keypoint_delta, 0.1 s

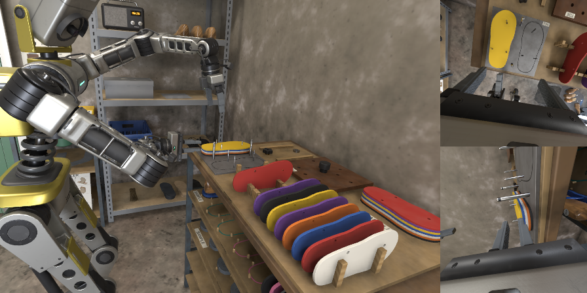R -68 371 997, 88 8 46, -3 99 -10, 20. L -4 198 980, 19 98 8, 38 0 -93, 110. Base. Camera 439, 2 35 94, 100 -7 0

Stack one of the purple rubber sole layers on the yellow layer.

R501500456499497502505504489 L500500500 B500500500
